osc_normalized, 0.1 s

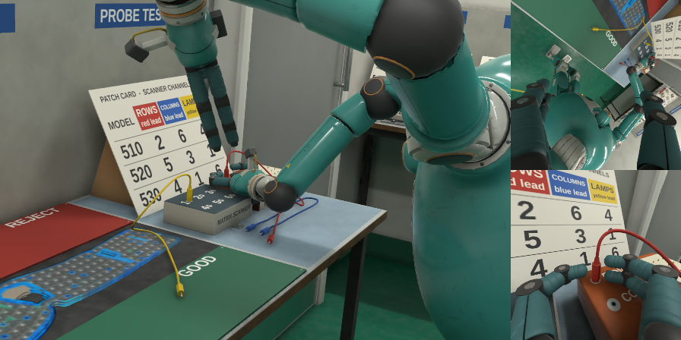R 714 -161 69, 93 -37 -6, -36 -92 12, 21, tips 0 -20 129, 12 19 130, -12 19 130. L 306 421 367, 10 -56 -82, 71 -54 45, 126, tips 0 75 145, 12 -74 147, -12 -74 147. Base. Camera -291 1177 542, 55 -79 -27, -81 -58 8

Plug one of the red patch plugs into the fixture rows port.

[-0.023, 0.009, 0.002, 0.000, 0.000, 0.000, 0.67, 0.000, 0.000, 0.000, 0.000, 0.000, 0.000, 0.000, 0.000, 0.000, 0.000, 0.000, 0.000, 0.000, 0.000, 0.000, -1.00, 0.000, 0.000, 0.000, 0.000, 0.000, 0.000, 0.000, 0.000, 0.000, 0.000, 0.000, 0.000]
